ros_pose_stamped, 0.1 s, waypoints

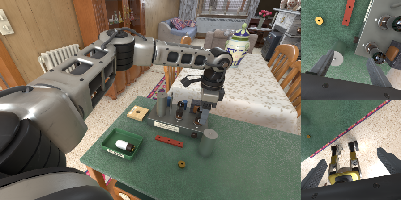R 370 -162 1257, 0 0 -100, 0 -100 0, 110. L 532 216 948, 0 0 -100, 88 47 0, 72. Base. Head 45 35. Camera 102 63 1301, 57 58 -57, 71 -70 0
right_pose: {position: {x: 0.3697, y: -0.1616, z: 1.2570}, orientation: {x: 1.000, y: 0.000, z: 0.000, w: 0.000}}
right_gripper: {position: 0.1100}
left_pose: {position: {x: 0.5324, y: 0.2164, z: 0.9476}, orientation: {x: 0.513, y: 0.858, z: -0.001, w: 0.001}}
left_gripper: {position: 0.0718}
base: {forward: 0.0000, left: 0.0000, turn_left: 0.000}
head: {pan: 0.793, tilt: 0.612}

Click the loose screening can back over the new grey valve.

right_pose: {position: {x: 0.3693, y: -0.1622, z: 1.2571}, orientation: {x: 1.000, y: 0.000, z: 0.000, w: 0.000}}
left_pose: {position: {x: 0.5162, y: 0.1631, z: 0.9327}, orientation: {x: 0.539, y: 0.843, z: -0.004, w: -0.001}}
base: {forward: 0.0003, left: -0.0002, turn_left: 0.000}
head: {pan: 0.785, tilt: 0.608}
